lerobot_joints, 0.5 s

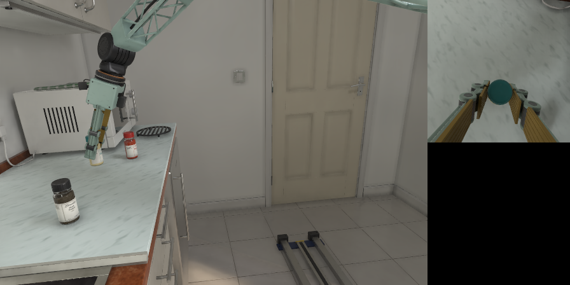R joints 34 64 54 18 45 -45, 1015 -587 81, 38 0 -93, 0 -100 0, 41. Torso joints 222. Camera 664 292 346, -6 -95 -30, -99 8 -6
{"j1.pos": 34.5, "j2.pos": 63.6, "j3.pos": 54.1, "j4.pos": 17.8, "j5.pos": 45.1, "j6.pos": -45.2, "grip.pos": 23, "t1.pos": 222.2}

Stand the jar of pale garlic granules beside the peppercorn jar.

{"j1.pos": 34.4, "j2.pos": 63.3, "j3.pos": 54.0, "j4.pos": 17.5, "j5.pos": 45.7, "j6.pos": -44.8, "grip.pos": 18, "t1.pos": 222.2}
